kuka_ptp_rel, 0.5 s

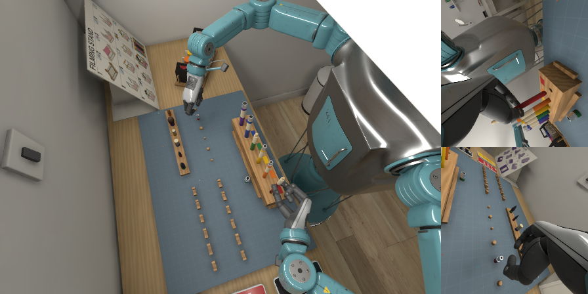R joints 99 46 -87 89 97 -55 -18, 601 -178 78, 0 0 -100, 55 84 0, 9, tips 17 30 106, 18 64 107, 6 44 74. L joints 89 80 -91 121 -19 63 6, 374 165 137, 35 -88 -31, 93 38 -2, 0, tips 15 -36 124, 16 -57 126, 7 -45 64. Torso joints 193. Base. Camera 560 313 717, -5 -45 -89, -99 11 0

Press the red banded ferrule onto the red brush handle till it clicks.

R: PTP_REL {A1 -3.17, A2 -0.01, A3 -0.60, A4 0.28, A5 -2.04, A6 2.93, A7 -0.18}
R: GRIP(8.3)
L: PTP_REL {A1 -1.07, A2 -0.52, A3 -0.46, A4 -0.60, A5 -1.03, A6 -0.49, A7 -1.31}
